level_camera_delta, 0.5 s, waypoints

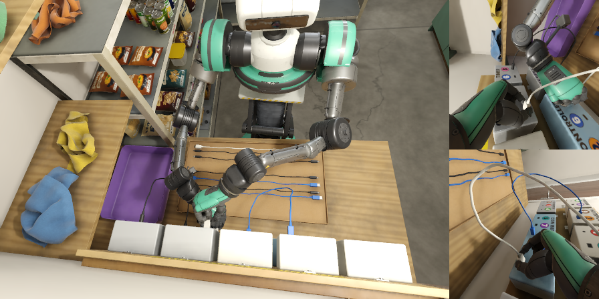R -145 825 92, -5 73 -68, 100 2 -5, 4, tips 18 33 124, 19 59 126, 7 45 63, -10 43 56, -22 42 51. L -135 664 84, -10 73 -68, 99 2 -13, 0, tips 22 -40 123, 15 -66 127, 7 -45 63, -10 -43 56, -22 -42 51. Base. Camera 1034, -13 90 41, 99 14 0

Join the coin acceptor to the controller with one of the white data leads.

R500501495500500500496t501520493i500480492m500500500r500500500l500500500 L506503491500498500499t500485494i505526491m500500500r500500500l500500500
